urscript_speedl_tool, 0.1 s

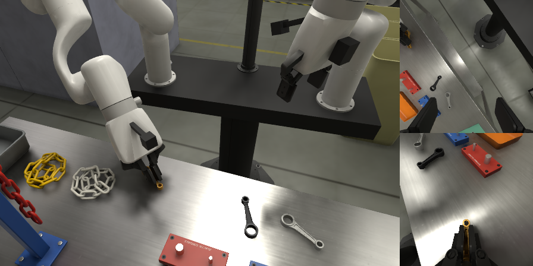R -121 513 404, 40 78 -49, -78 0 -63, 8. L 197 315 461, -13 99 2, 80 9 59, 89. Camera 545, -1 69 72, 100 2 0

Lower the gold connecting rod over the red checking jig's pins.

speedl(in_tool([0.093, 0.002, -0.086, 0.03, 0.00, -0.03]), a=5) # right
rq_move(255) # right
speedl(in_tool([0.000, 0.000, 0.000, 0.00, 0.00, 0.00]), a=5) # left
rq_move(0) # left
